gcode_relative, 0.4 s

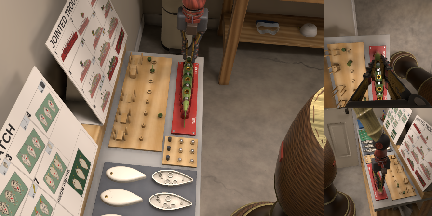R 545 -262 94, 0 -8 -100, -98 -18 2, 14. Base. Camera 397 633 852, 17 -63 -76, -96 -28 2

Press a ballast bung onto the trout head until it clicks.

G91 G1 X0.2 Y0.4 Z-8.5 A0.0 B-0.7 C0.0 S8.1
